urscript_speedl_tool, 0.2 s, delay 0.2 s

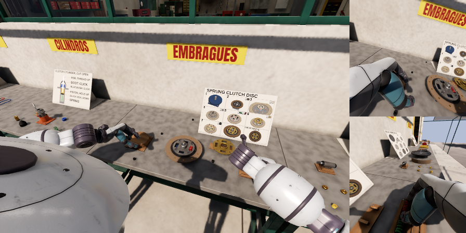R 410 677 512, 16 87 47, 95 0 -32, 24, tips 22 27 153, 22 89 154, 9 55 93. L -217 583 622, 71 71 1, 2 0 -100, 26, tips 21 -26 153, 22 -91 155, 9 -55 93. Base. Camera 704, -1 57 82, 100 2 0

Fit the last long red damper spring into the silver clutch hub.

speedl(in_tool([0.000, 0.000, 0.000, 0.00, 0.00, 0.00]), a=5) # right
rq_move(249) # right
set_thumb([0.000, -0.007, -0.005]) # right
set_index([-0.001, 0.008, -0.004]) # right
set_middle([0.000, -0.001, -0.007]) # right
speedl(in_tool([0.000, 0.000, 0.000, 0.00, 0.00, 0.00]), a=5) # left
rq_move(197) # left
set_thumb([0.000, 0.000, 0.000]) # left
set_index([0.000, 0.000, 0.000]) # left
set_middle([0.000, 0.000, 0.000]) # left
set_base([0.000, 0.000, 0.00])
